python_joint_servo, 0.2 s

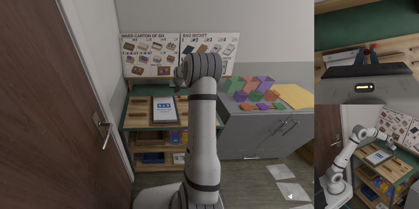R joints 10 35 88 -3 30 5, 740 -132 92, 44 -11 -89, -23 -97 1, 19. Torso joints 389. Base. Camera 7 137 628, 74 -12 -66, -16 -99 0
arm.servo_j([0.182, 0.617, 1.538, -0.060, 0.518, 0.091])
arm.gripper.move(0.019)
torso.move(0.389)
base.move(0.000, 0.000, 0.000)

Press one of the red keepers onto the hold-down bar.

arm.servo_j([0.116, 0.620, 1.537, -0.104, 0.520, 0.172])
arm.gripper.move(0.000)
